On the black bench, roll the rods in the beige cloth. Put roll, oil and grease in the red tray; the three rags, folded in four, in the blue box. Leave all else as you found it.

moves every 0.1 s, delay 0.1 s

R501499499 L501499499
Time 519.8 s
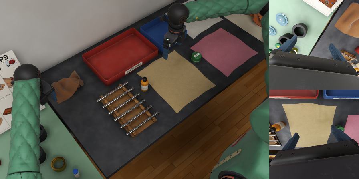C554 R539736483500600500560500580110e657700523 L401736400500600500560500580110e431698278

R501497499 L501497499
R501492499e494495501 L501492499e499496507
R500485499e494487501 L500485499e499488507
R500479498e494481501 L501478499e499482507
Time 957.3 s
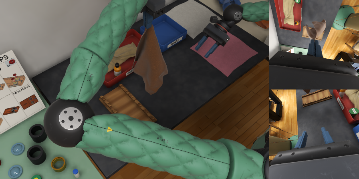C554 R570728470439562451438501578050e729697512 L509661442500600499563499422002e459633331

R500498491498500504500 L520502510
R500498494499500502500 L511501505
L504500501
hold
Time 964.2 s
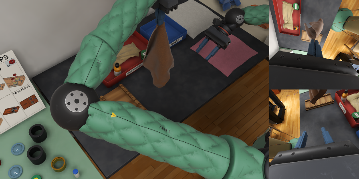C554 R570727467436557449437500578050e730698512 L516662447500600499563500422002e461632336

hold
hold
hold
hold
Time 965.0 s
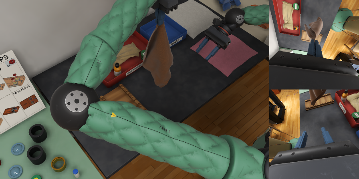C554 R570727467436557449437500578050e730698512 L516662447500600499563500422002e461632336

hold
hold
hold
hold
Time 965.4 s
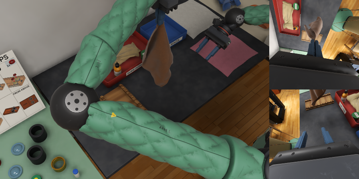C554 R570727467436557449437500578050e730698512 L516662447500600499563500422002e461632336

hold
hold
hold
hold
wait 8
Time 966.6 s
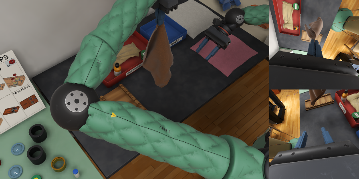C554 R570727467436557449437500578050e730698512 L516662447500600499563500422002e461632336

hold
hold
hold
hold
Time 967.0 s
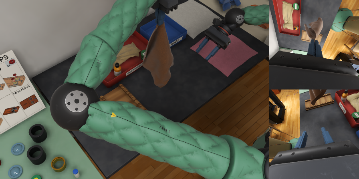C554 R570727467436557449437500578050e730698512 L516662447500600499563500422002e461632336

hold
hold
hold
hold
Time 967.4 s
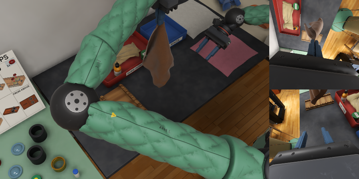C554 R570727467436557449437500578050e730698512 L516662447500600499563500422002e461632336

hold
hold
hold
hold
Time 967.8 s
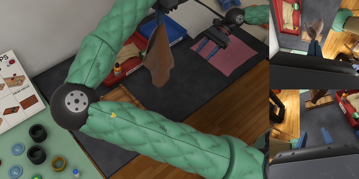C554 R570727467436557449437500578050e730698512 L516662447500600499563500422002e461632336

hold
hold
hold
hold
R496497500500499500482
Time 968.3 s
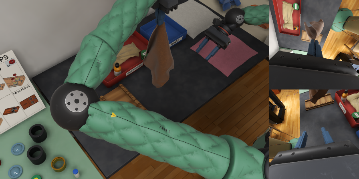C554 R570727467436557449437500578050e730698512 L516662447500600499563500422002e461632336

R491495502500498501500
R484493506501497501500
R477490511501496501500
R471487513501495502500e464506510
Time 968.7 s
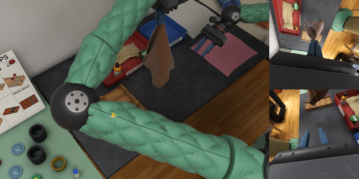C554 R565726470437557447435499576032e726699513 L516662446500600499563500422002e461632336

R468487514501495502500e462506510
R467486514501494502500e460504510
R468486514501494502500
R467486512500493503500
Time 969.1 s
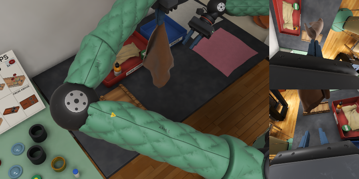C554 R551720477441556442428496570032e711701517 L516662447500600499563499422002e461632336

R467487509500491504500
R469489503501489504500
R470490498501487504500e452509502
R470491496501486505500e450507501
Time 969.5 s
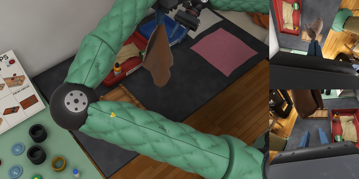C554 R537716480448553433418492557032e693704520 L516662447500600499563500422002e461632336

R471492496500486505500
R471491495500486505500
R471490496501486505500
R471490496501486505500
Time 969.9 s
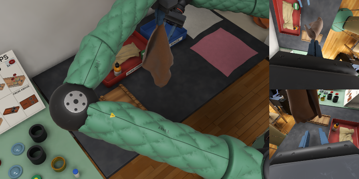C554 R524712479460550423409485538032e673707519 L516662446500600499563500422002e461632336

R473492495500487505500e451501492
R477496492500489504500
R482500487500492503500
R489505485500496502500
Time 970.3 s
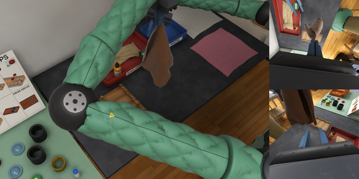C554 R512710477472547417404479521032e654707517 L516662446500600499563500422002e461632336

R494506485
R497506485501500500500
R497506485
R497506487500500500500e490505496
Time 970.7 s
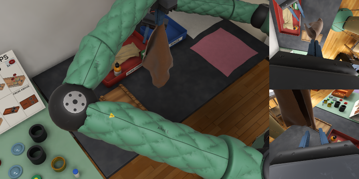C554 R509714470473548416404478518032e648710515 L516662446500600500563500422002e461632336

R497505489e492503497
R498503492
R500501494
hold
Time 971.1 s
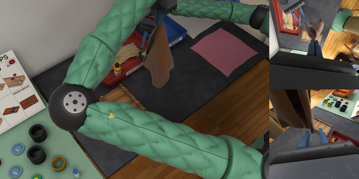C554 R507716466473547416404478518032e647710514 L516662446500600499563499422002e461632336

hold
hold
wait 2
R503498501
hold
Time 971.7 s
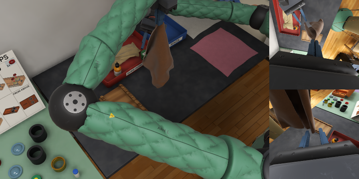C554 R507716465473547416404478518032e647711514 L516662446500600500563500422002e461632336

hold
hold
hold
hold
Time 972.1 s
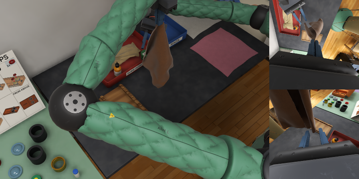C554 R507716466473547416404478518032e647711514 L516662446500600499563500422002e461632336

hold
hold
hold
hold
hold
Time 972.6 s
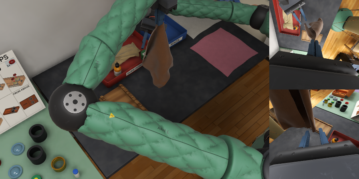C554 R507716466473547416404478518032e647711514 L516662446500600500563500422002e461632336

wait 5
R502498501500501499496
R503497502499501498500 L502498500500501500500
R504496503497502497500 L502498500500503500500
R505496505496503496500 L502499500500504500500
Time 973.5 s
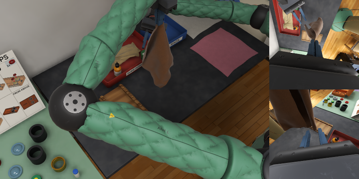C554 R508716466473547416404481520028e647710514 L516662446500600500562499421002e461632336

R507494507496503494500 L502499500500505500500
R507493508495504493500 L502498499500505500500
R507493508495505493500 L502498499500505500500
R508494507495504493500 L502498500500506500500
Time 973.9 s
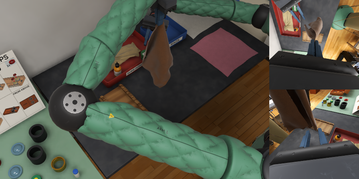C554 R510714470473544414404491526028e650710515 L516662446500600499556499417002e460633336

R509494505496503495500 L502498500500508500500
R509495502497502497500 L501499500500509500500
R510495499e502498501 L501499499500509500500
R510496498500500499500e502498501 L501499499500510501500
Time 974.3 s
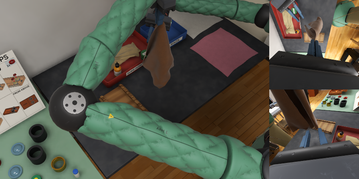C554 R513712471472541413405499530028e653710516 L516662446501600499545499411002e460634337

R510496498e502501500 L502498499500510501500
R510496497e501504499 L502498499500510500500
R509495497e502501500 L502498500500510500500
R509496497 L501499500500510500500
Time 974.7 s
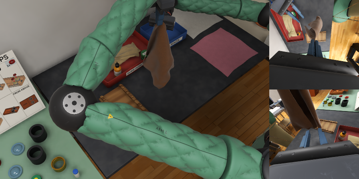C554 R517711470472541413405500530028e657709517 L516662446500600499531499405002e460635337

R510496498 L501499500500510500500e500504505
R510496497 L501498499501510500500
R510496497 L502498499501510500500
R509496497 L502498499500510500500
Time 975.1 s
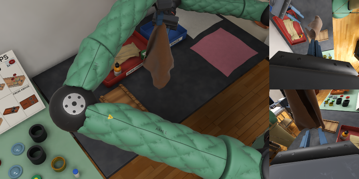C554 R521710469472541413405500530028e661709518 L516662446500600500516500401002e460635337

R509496497 L501499499500509500500
R508497498 L501499500500507500500
R505497499 L502499500500505500500
R503498498 L502498499500503500500
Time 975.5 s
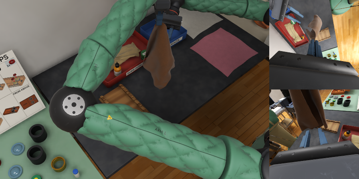C554 R524709469472541413405500531028e664709518 L516662446500600500504500400002e459637338

R502498498 L501498499500502500500
hold
hold
hold
hold
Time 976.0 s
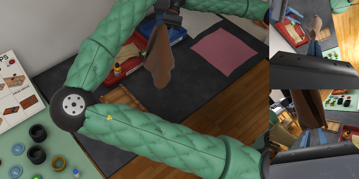C554 R524709468472541413405500530028e664709518 L516662446500600500502500400002e459637338

hold
R501499499 L503498500
hold
hold
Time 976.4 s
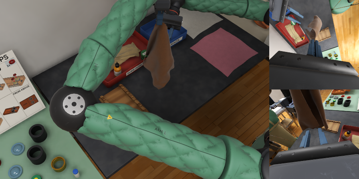C554 R524709468472541413405500530028e664709518 L516662447500600500502500400002e459637338

hold
hold
hold
hold
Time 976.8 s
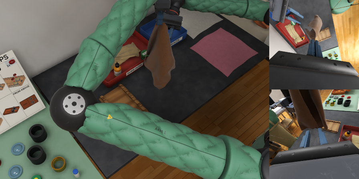C554 R524709468472541413405500530028e664709518 L516662447500600500502500400002e459637338

hold
hold
hold
hold
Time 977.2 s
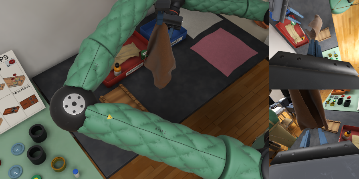C554 R524709468472541413405500530028e664709518 L516662447500600500502500400002e459637338

hold
hold
hold
hold
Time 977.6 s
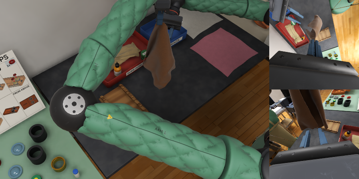C554 R524709468472541413405500530028e664709518 L516662447500600500502500400002e459637338

hold
hold
hold
hold
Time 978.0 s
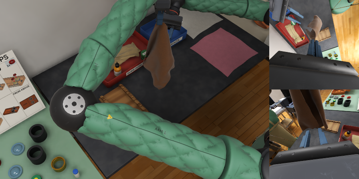C554 R524709468472541413405500530028e664709518 L516662447500600500502500400002e459637338

hold
hold
hold
hold
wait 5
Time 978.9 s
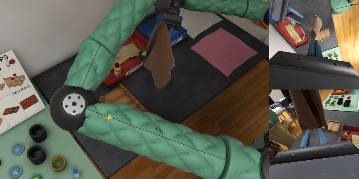C554 R524709468472541413405500530028e664709518 L516662447500600500502500400002e459637338

hold
hold
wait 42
R500499499500499500500
R499499499500497500500
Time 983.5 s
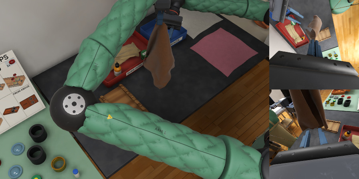C554 R524709468472541413405500530028e664709518 L516662447500600500502500400002e459637338

R498499498501494500500
R497499498502492500500
R495499498502490500500e474496496
R494499498502489500500e469495495
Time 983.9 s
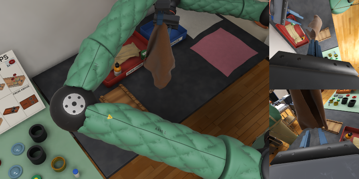C554 R523709468481543412402500521028e659709517 L516662447500600500502500400002e459637338

R495499498502488500500e468498493
R495500498502488501500e469497493
R494500498502488501500
R495500499502488500500
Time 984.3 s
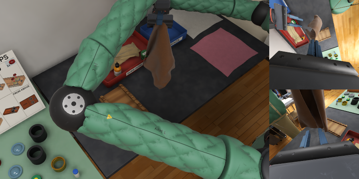C554 R520709468497545411400499503028e648706516 L516662447500600500502500400002e459637338

R495499498502488500500
R495499499502488500500
R495500499502488500500
R495500499503489500500
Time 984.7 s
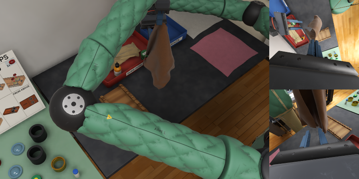C554 R517710467513547413401499484028e636704513 L516662446500600500502500400002e459637338

R496499499502490500500
R497499500502491500500e474494490
R498499500501493500500
R499499500501496500500
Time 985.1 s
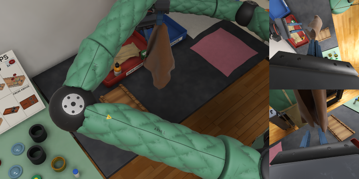C554 R514710467526550417405500470028e627701509 L516662446500600500502500400002e459637338

hold
hold
R502498500
hold
hold
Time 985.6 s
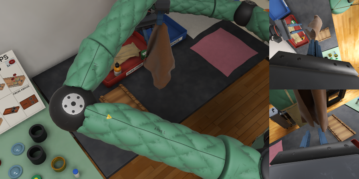C554 R514711467528550418405500468028e625700508 L516662446500600500502500400002e459637338

hold
R502499498
R503500497
R504501495
R505502492
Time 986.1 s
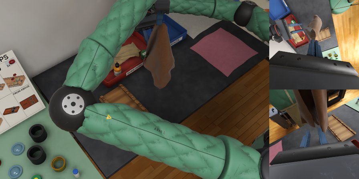C554 R514711466528550418405500468028e625701509 L516662446500600500502500400002e459637338

R505503489
R505503489e497503498
R506503489
R506503488
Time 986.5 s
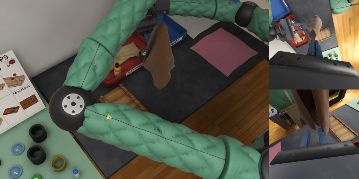C554 R516713462528550418405500468028e626702509 L516662446500600500502500400002e459637338

R506504489
R506504489
R505503490
R505502491
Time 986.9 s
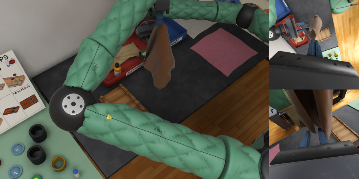C554 R518715457528550418405500468028e628704509 L516662446500600500502500400002e459637338

R504501494
R503500496
hold
hold
